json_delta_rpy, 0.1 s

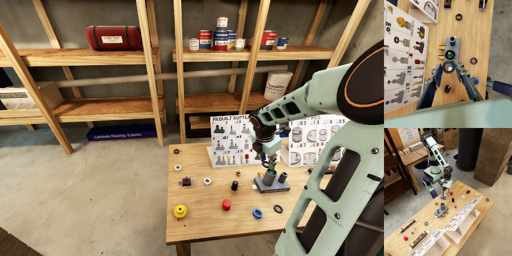R 463 -246 195, 15 -38 -91, -93 -36 0, 36. Base. Camera 8 128 697, 83 -7 -56, -8 -100 0

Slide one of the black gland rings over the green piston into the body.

{"arm": {"position": {"x": 1.2, "y": -11.8, "z": -1.1}, "grip": 0.01}}
